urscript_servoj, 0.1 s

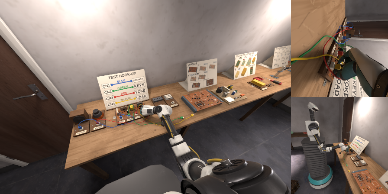R joints 13 13 94 57 -60 -108, 568 -198 52, 77 1 -64, 6 100 8, 13, tips 15 27 124, 15 67 126, 6 44 73, -10 41 66, -22 39 60. Torso joints 386. Base. Head -20 42. Camera 77 -32 694, 69 -25 -68, -34 -94 0
servoj([0.2246, 0.2293, 1.6356, 0.9967, -1.0388, -1.8898])
rq_move(221)
set_thumb([0.015, 0.027, 0.124])
set_index([0.015, 0.067, 0.126])
set_middle([0.006, 0.044, 0.073])
set_ring([-0.010, 0.041, 0.066])
set_little([-0.022, 0.039, 0.060])
set_torso([0.386])
set_base([0.000, 0.000, 0.0000])
set_head([-0.3476, 0.7340])

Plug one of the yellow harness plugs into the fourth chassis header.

servoj([0.2722, 0.2127, 1.6283, 0.9231, -1.1600, -1.8675])
rq_move(220)
set_index([0.015, 0.066, 0.126])
set_middle([0.006, 0.044, 0.074])
set_little([-0.021, 0.039, 0.060])
set_base([0.000, 0.000, 0.0001])
